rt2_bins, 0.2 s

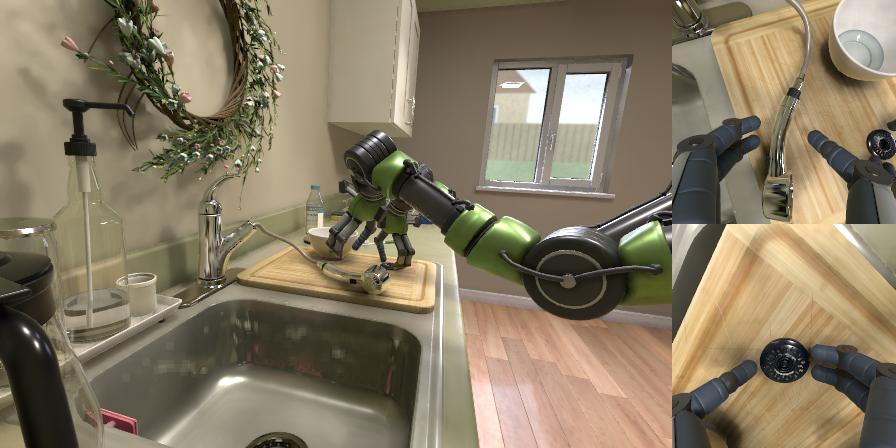R 720 -264 200, -1 1 -100, -73 68 1, 53, tips 0 -36 133, 12 34 134, -12 34 134. L 785 -94 277, 44 -17 -88, -35 -94 0, 51, tips 0 35 145, 12 -33 146, -12 -33 146. Camera 538 607 468, 36 -91 -18, -93 -37 4

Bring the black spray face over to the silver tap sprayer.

0 128 128 125 128 128 128 148 128 128 128 128 128 128 128 128 128 128 128 128 128 128 128 151 128 128 128 128 128 128 128 128 128
